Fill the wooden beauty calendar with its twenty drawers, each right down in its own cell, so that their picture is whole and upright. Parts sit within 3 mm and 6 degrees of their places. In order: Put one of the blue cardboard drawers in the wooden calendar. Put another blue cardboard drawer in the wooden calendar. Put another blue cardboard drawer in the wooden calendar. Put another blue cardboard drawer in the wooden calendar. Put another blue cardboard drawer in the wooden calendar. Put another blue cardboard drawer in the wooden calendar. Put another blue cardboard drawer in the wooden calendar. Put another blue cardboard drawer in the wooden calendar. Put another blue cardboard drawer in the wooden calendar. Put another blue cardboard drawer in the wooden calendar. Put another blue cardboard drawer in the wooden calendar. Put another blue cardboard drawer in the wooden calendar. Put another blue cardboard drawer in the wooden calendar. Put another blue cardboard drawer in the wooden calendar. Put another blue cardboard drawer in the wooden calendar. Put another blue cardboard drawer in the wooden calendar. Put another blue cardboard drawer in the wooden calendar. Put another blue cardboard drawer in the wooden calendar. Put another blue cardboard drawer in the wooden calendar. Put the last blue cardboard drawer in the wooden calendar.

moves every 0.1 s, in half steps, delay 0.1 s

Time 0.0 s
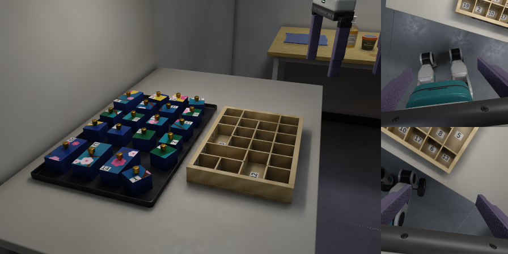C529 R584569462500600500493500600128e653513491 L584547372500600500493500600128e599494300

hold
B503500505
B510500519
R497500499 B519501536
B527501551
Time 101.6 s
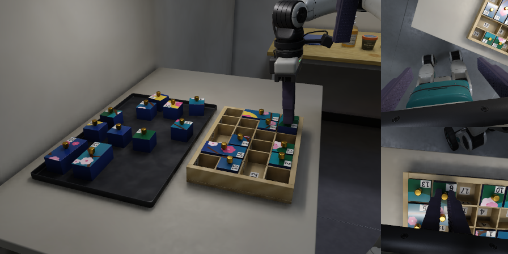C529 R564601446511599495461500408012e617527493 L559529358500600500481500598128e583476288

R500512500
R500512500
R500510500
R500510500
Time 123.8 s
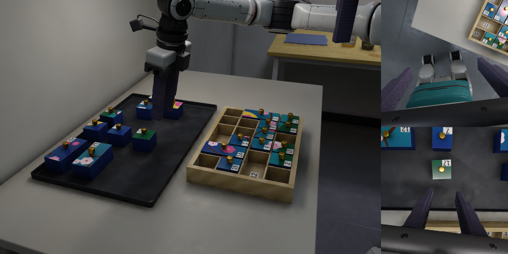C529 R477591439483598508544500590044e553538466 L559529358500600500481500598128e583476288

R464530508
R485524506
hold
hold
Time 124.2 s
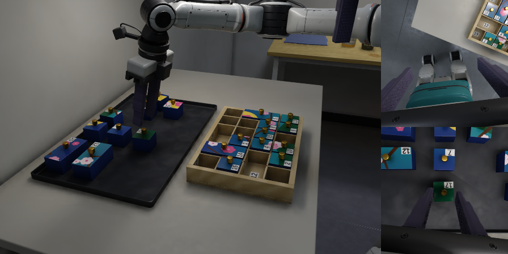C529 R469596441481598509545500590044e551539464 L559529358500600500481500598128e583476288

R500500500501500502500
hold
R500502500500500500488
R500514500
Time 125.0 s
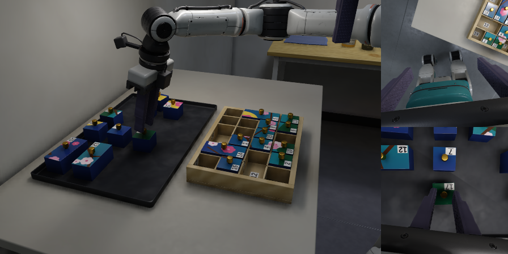C529 R469603441480597511544500590032e552541464 L559529358500600500481500598128e583476288

hold
hold
R500498500500500500468
hold
hold
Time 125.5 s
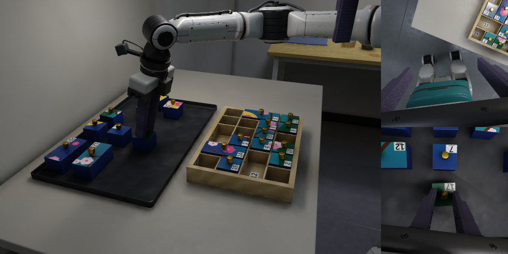C529 R470605441480597511544499590032e552541464 L559529358500600500481500598128e583476288

hold
hold
hold
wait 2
R499484498498500501500
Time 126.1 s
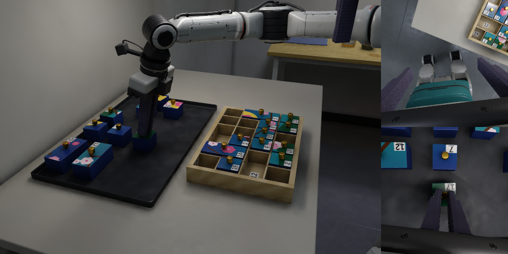C529 R470605441480597511544499590013e552541464 L559529358500600500481500598128e583476288

R499462498497498499500
R500432500
R505414497500492500500
R514420488500474500500
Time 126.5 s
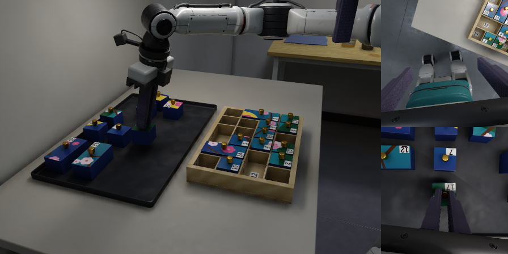C529 R469594441480597509543501590013e552537465 L559529358500600500481500598128e583476288

R523440483500458500500
R533466478500446500500
R542486473500438500500
R546496471499434498500
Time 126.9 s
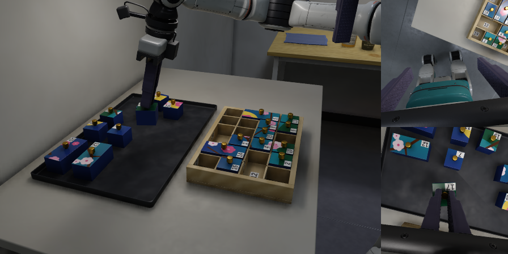C529 R475583437477597502510500599013e557535470 L559529358500600500481500598128e583476288

R550500471499434498500e529494530
R555502471500434500500
R560500472500434500500
R564500475499434498500
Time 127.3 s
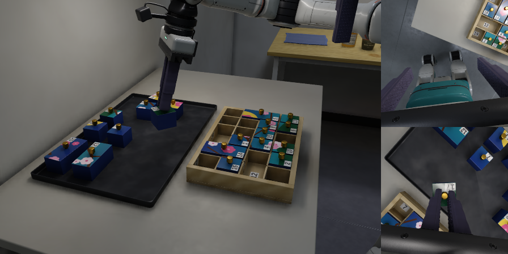C529 R487583430479597491461500592013e564535477 L559529358500600500481500598128e583476288

R566500479499434498500
R569500481500434500500
R573500484500434500500
R577500486499434498500
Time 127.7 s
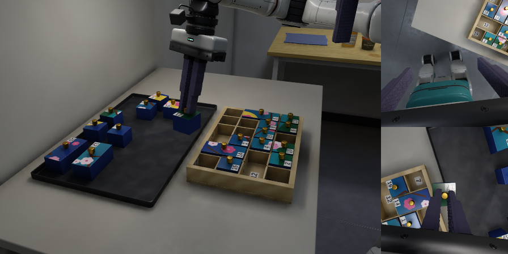C529 R502583426485597482422499562013e571535482 L559529358500600500481500598128e583476288

R578500490501434497500
R579500494500434500500
R580500498500434500500
R582500504499434498500
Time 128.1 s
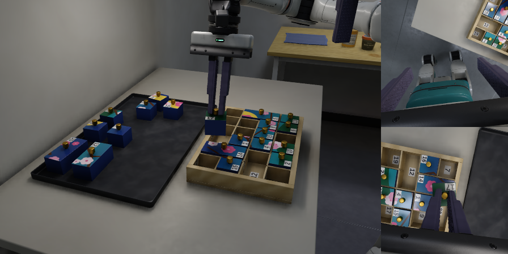C529 R519583424495597477401499517013e579535486 L559529358500600500481500598128e583476288

R581498507499434498500
R581498511500434500500
R579500517500434500500
R578500519501434497500
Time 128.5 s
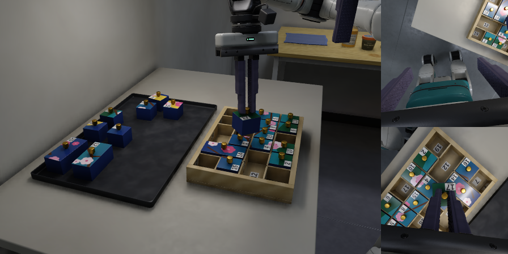C529 R536583426506597478405499468013e588533490 L559529358500600500481500598128e583476288

R576500523502434499500
R571502528500434500500
R567506528499438498500
R553520524499450498500
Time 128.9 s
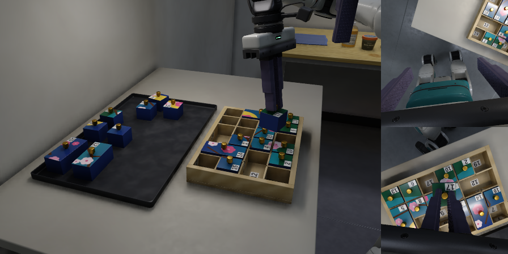C529 R553583431516597484432499426013e597531492 L559529358500600500481500598128e583476288

R537536519500464500500
R519544510500480500500
R505540504
R500522500
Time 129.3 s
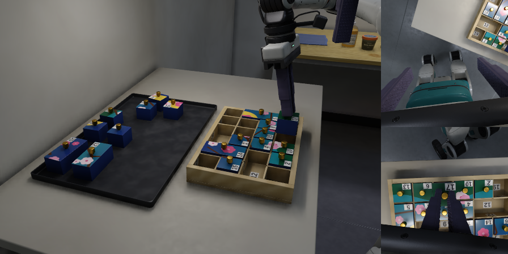C529 R560591434520597488451500413013e601529493 L559529358500600500481500598128e583476288

R499506498
hold
hold
R498500501
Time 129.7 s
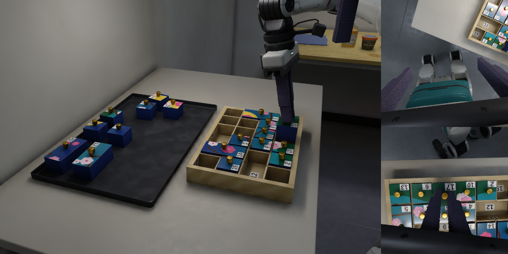C529 R559593434520597488451500413013e602529493 L559529358500600500481500598128e583476288

R500504500
R500510500
R500512500
R499512498
R500510500503500501500
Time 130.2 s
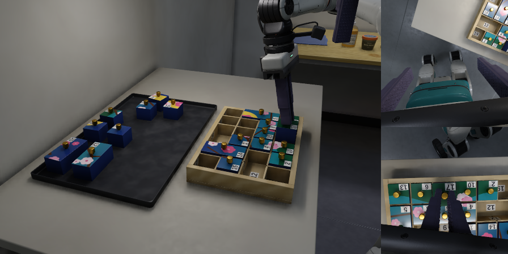C529 R559595434520597488451500413013e601530493 L559529358500600500481500598128e583476288

R500510500
R500512500500500500500
R500512500
R500510500
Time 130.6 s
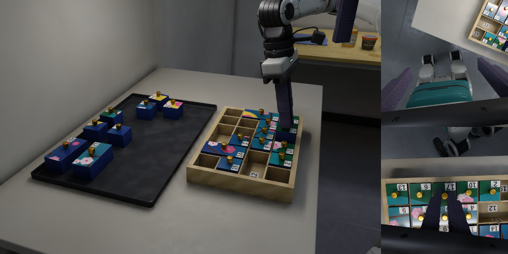C529 R559597434519597489451500413013e601530493 L559529358500600500481500598128e583476288

R500510500
R500510500
R500510500
R500512500
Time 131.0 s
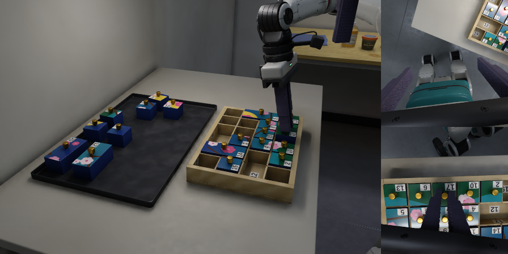C529 R559600434519597489451500413013e601530493 L559529358500600500481500598128e583476288

R500512500
R500510500
R500510500
R500512500
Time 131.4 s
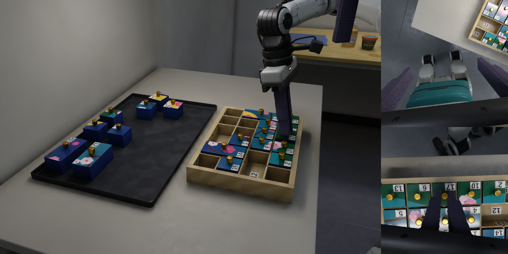C529 R559602434519597489451500413013e601530493 L559529358500600500481500598128e583476288

R500510500
R500506500
hold
hold
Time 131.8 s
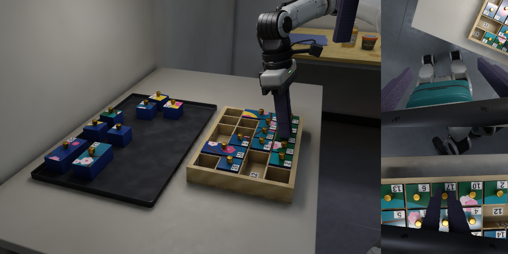C529 R559603434519597489451500413013e601530493 L559529358500600500481500598128e583476288

R500500500
hold
hold
hold
R500500500500500500519
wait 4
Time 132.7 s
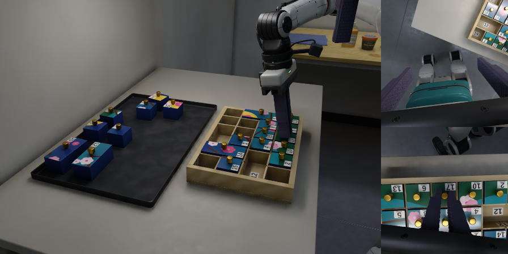C529 R559603434519597489451500413024e601530493 L559529358500600500481500598128e583476288

hold
hold
R500488500
R498472501
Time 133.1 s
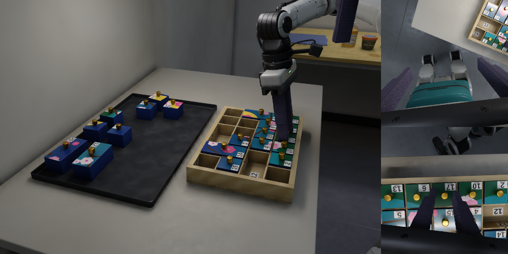C529 R559602434519597489451500413032e601530493 L559529358500600500481500598128e583476288

R490454503500506500500
R480444509501512502512
R458454518502520504500
R438474528504528503500
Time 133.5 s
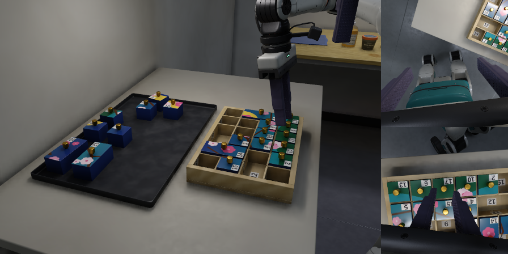C529 R554592436517598488443500418032e600530493 L559529358500600500481500598128e583476288

R429490533504534503500
R428500536505534504500
R429502540505534504500
R427500541505536504500
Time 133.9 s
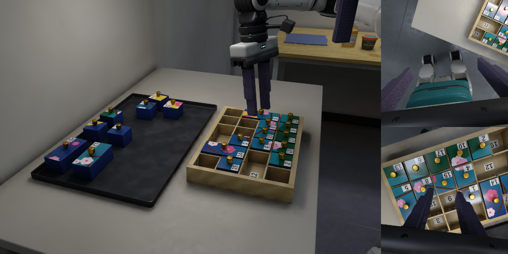C529 R539591444512598487424500435044e595531492 L559529358500600500481500598128e583476288

R428500543506536506500
R430502544507534505500
R431500546506534503500
R432500547506536503500
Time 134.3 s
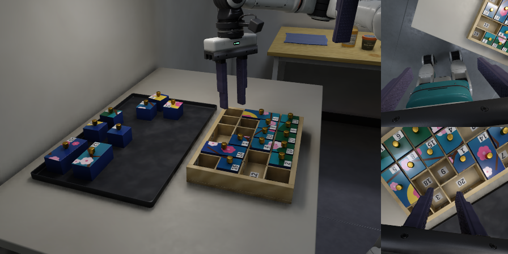C529 R524591454506599488410501457044e588534490 L559529358500600500481500598128e583476288

R433500549506536503500
R434500551506534503500
R437500552506534503500
R439500551508536502500
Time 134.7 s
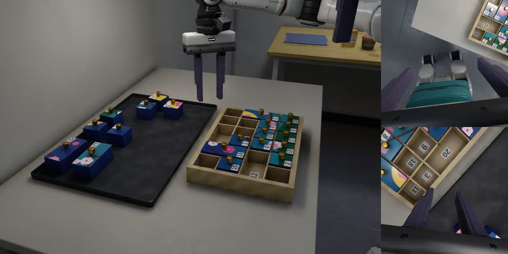C529 R509591465502600491401500483044e581536487 L559529358500600500481500598128e583476288

R440500553507536501500e457500480
R440500553507534501500e457500475
R441500554508534502500
R445502554507536501500
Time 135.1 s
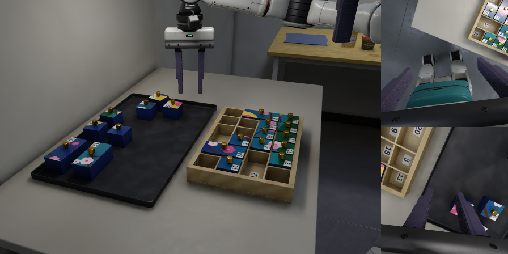C529 R497591476500600496400501510044e570537481 L559529358500600500481500598128e583476288

R449506552507534501500
R453514548507532501500
R466524534505522502500
R481530519504512500500
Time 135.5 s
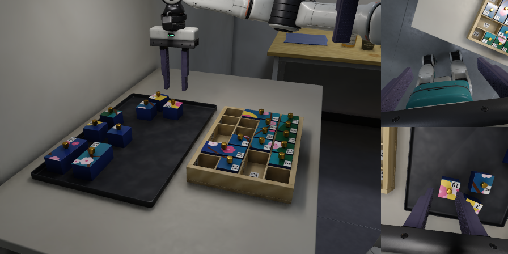C529 R487594486500600499405501532044e560537474 L559530358500600500481500598128e583476288

R493524508
hold
hold
hold
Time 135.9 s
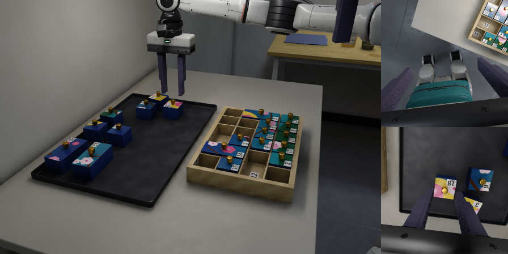C529 R486597487501600500406500534044e559538473 L559529358500600500481500598128e583476288

R497518499501500502488
R496536497
R499540498
R499532498
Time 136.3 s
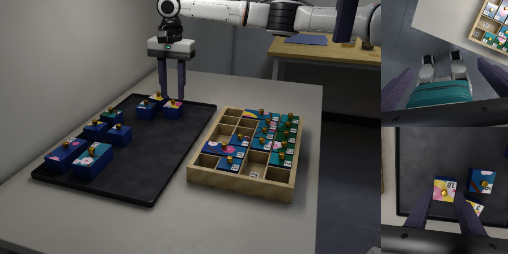C529 R486603487500600501406500534044e560541473 L559529358500600500481500598128e583476288

R500518500
hold
hold
R500500500498500501468
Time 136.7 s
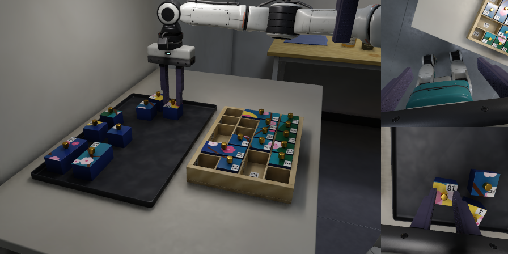C529 R486605487500600501406500534032e560541473 L559529358500600500481500598128e583476288

hold
R500500500500500500500
hold
hold
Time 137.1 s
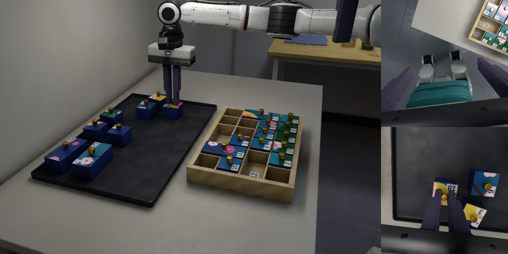C529 R486605487499600500406499534013e560541473 L559529358500600500481500598128e583476288

hold
R500484500
R502462499
R504434498500498500500
R511414494501492497500
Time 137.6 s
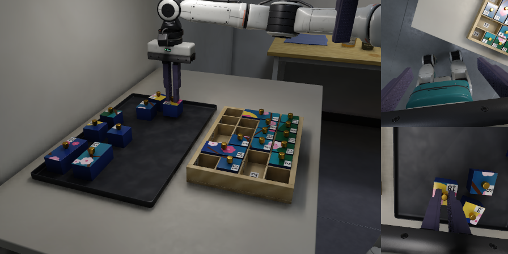C529 R486600487499600500406500534013e560539473 L559529358500600500481500598128e583476288

R529420482501474497500
R549440469500458500500e549484542
R566466462498446501500e566488551
R577486457497438499500
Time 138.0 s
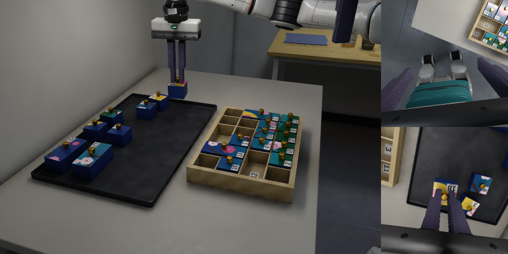C529 R494584482499600501401499511013e569535481 L559530358500600500481500598128e583476288

R579498453498434496500
R579502453498432496500
R578502454499434498500
R578502454499434498500
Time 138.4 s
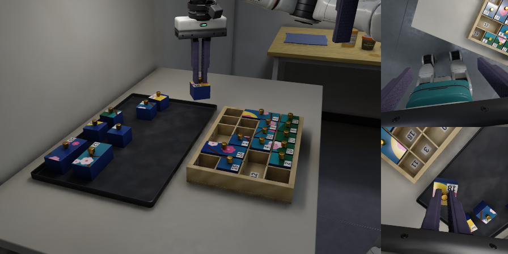C529 R510583472499600501407500463013e584534488 L559529358500600500481500598128e583476288

R579500453498434496500
R578502454496434497500
R576502455497434499500
R574506456499438498500
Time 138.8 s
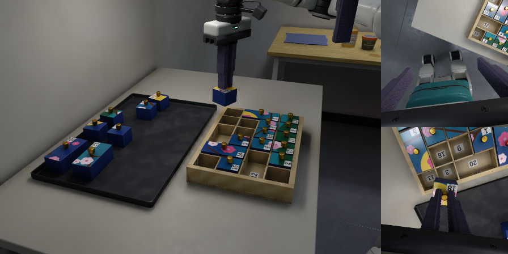C529 R525583464499600501431500427013e593532491 L559529358500600500481500598128e583476288

R560522464499450498500
R542538473498462496500
R522544486499480498500
R507540496
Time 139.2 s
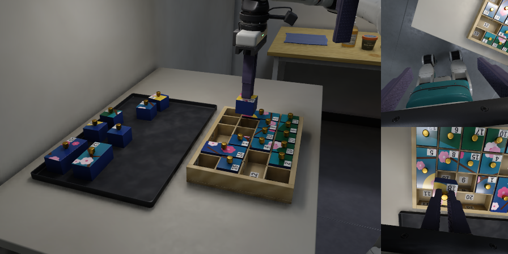C529 R539589455500600501466501406013e603529493 L559529358500600500481500598128e583476288

R502524499
R500508500
hold
hold
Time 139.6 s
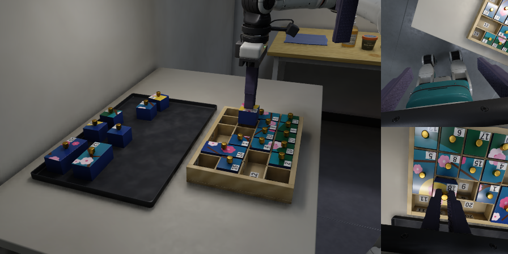C529 R539593455500600501466501406013e604529493 L559529358500600500481500598128e583476288

R500502500
R500506500497500499500
R500510500
R500510500
R500510500
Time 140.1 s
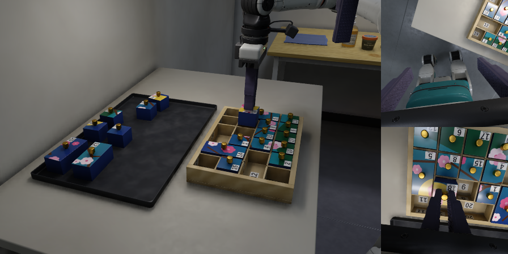C529 R539595455500600499466500406013e604529493 L559529358500600500481500598128e583476288

R500512500
R500512500
R500510500
R500510500
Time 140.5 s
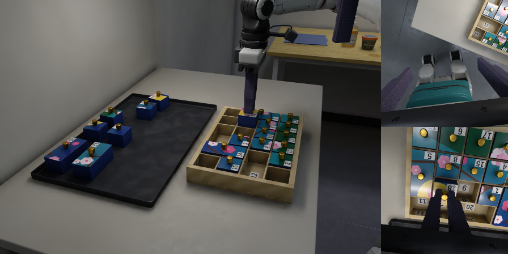C529 R539597455500600500466500406013e604529493 L559529358500600500481500598128e583476288

R500512500
R500512500
R500510500
R500510500
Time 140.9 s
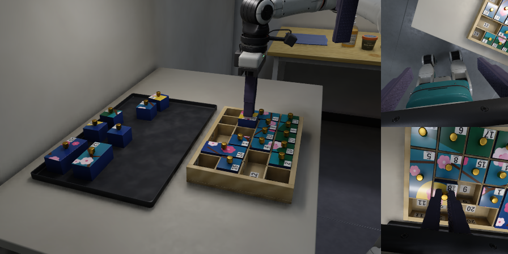C529 R539600455500600500466500406013e604529493 L559529358500600500481500598128e583476288

R500510500
R500510500
R500512500
R500512500
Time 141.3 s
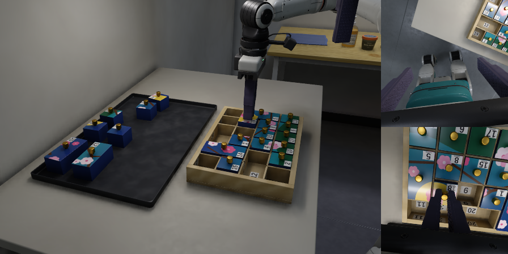C529 R539602455500600500466500406013e604529493 L559529358500600500481500598128e583476288

R500510500
R500508500
hold
hold
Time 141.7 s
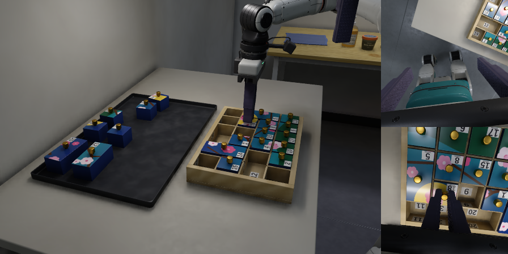C529 R539604455500600500466500406013e604529493 L559529358500600500481500598128e583476288

hold
R500500500
hold
hold
hold
R500500500500500500520
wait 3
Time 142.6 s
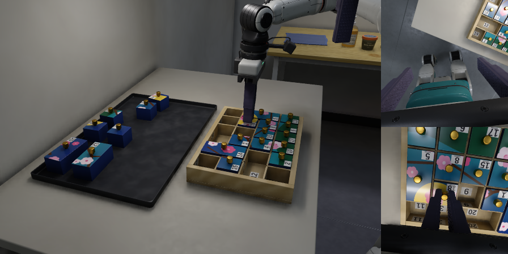C529 R539604455500600500466500406013e604529493 L559529358500600500481500598128e583476288

hold
hold
R500494500
R500480500
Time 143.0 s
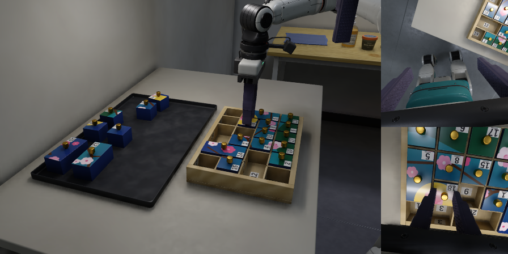C529 R539604455500600500466500406033e604529493 L559529358500600500481500598128e583476288

R499462507
R497444520501504502500
R493440542501512502512
R489456574501520502500
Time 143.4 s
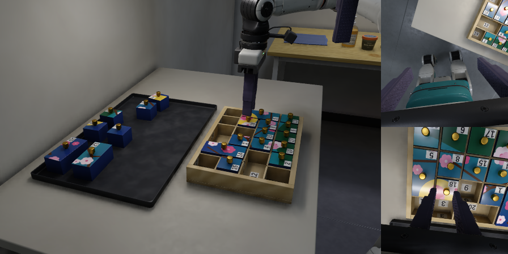C529 R538594458499600500464500407033e606527493 L559529358500600500481500598128e583476288

R486476598502524504500
R487492607502526504500
R488500609502528504500
R489502610505528504500
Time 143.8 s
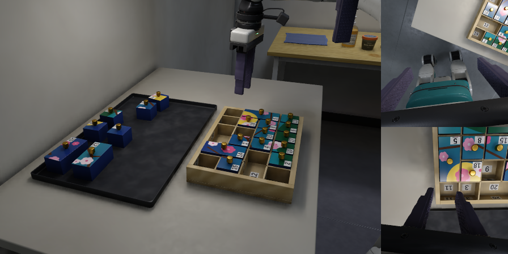C529 R536589479497600501447499415045e612525493 L559529358500600500481500598128e583476288

R487500611505528504500e503506501
R489500610505528504500
R489500610505526504500
R490500609505526502500
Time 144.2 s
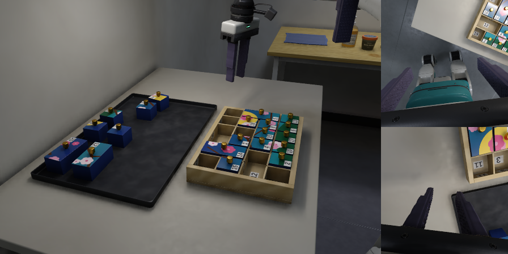C529 R533590504495600503431499428045e611526493 L559529358500600500481500598128e583476288

R490500609505528502500
R491502611506528503500
R492504608506526503500
R492510604506524503500
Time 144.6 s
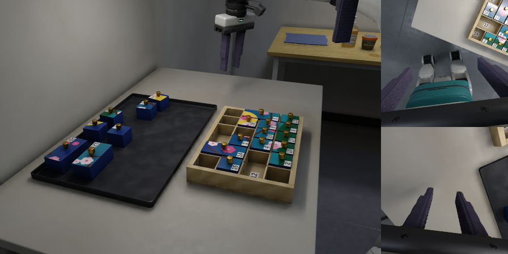C529 R532590528494600507417499444045e603528493 L559529358500600500481500598128e583476288

R494518587505520502500
R498528556504514500500
R498530526
hold
